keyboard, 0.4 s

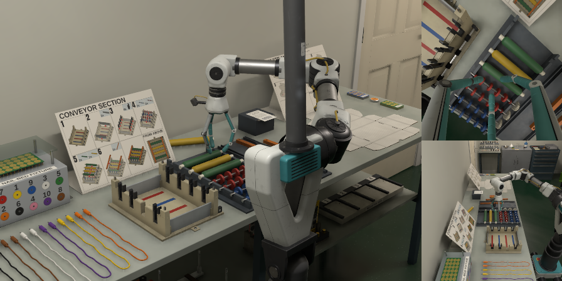R 22 897 2034, -2 100 1, 64 0 77, 47, tips 0 -30 200, 26 15 200, -26 15 200. Base. Camera 1033, 0 39 92, 100 -1 0

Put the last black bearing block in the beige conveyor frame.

> d74 w76 q12 x1
